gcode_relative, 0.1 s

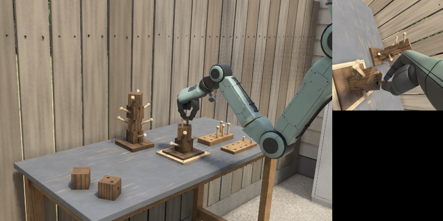R 669 109 176, 31 -28 -91, 76 64 6, 0, tips 19 44 149, 22 68 150, 8 53 79, -13 51 70. Camera -493 1048 569, 79 -56 -24, -57 -82 4

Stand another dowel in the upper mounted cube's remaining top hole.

G91 G1 X0.0 Y-0.1 Z-1.2 A-0.3 B0.0 C0.0 S0.0
